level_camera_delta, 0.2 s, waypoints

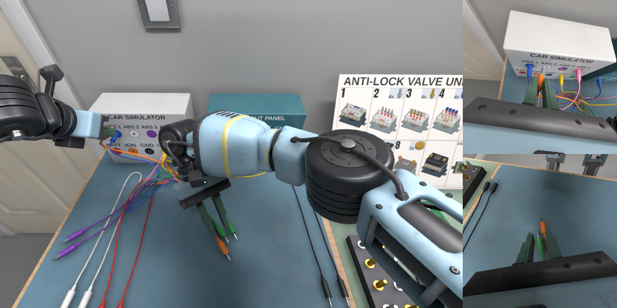R -30 461 227, 35 75 -56, -85 1 -52, 23. L -292 332 395, 9 75 66, 99 0 -14, 11. Base. Head 0 46. Camera 514, 0 72 70, 100 0 0

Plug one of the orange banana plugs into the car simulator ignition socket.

R500500500 L501540502501485500489 B500500500
